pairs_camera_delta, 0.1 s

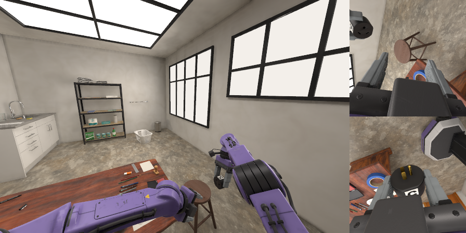R 243 339 614, -23 97 -4, 35 5 -93, 59. L 80 371 481, 50 60 62, -52 78 -34, 73. Base. Camera 656, 0 -98 -20

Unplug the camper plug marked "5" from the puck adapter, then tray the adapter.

R: position x=+0 y=+0 z=+0 rotation rx=-0.1 ry=+0.0 rz=+0.1 grip=-10 | L: position x=+1 y=+0 z=+0 rotation rx=+0.0 ry=+0.0 rz=+0.1 | base forward=+54 left=-3 turn_left=-6.9
